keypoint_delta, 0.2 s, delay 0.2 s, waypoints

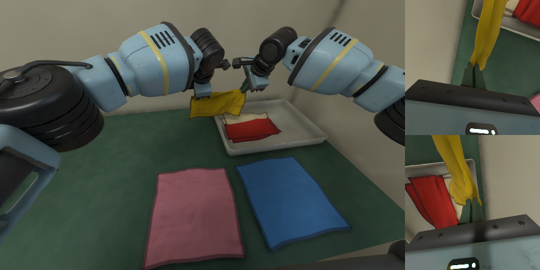R 169 268 534, -15 84 52, -21 -54 82, 2. L -21 270 482, -14 85 50, 23 52 -82, 3. Base. Head -5 45. Camera 449, 0 71 71, 100 0 0

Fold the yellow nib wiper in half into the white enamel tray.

R500500500501497503503502496 L501500500499497504501502496 B503470480 E501500
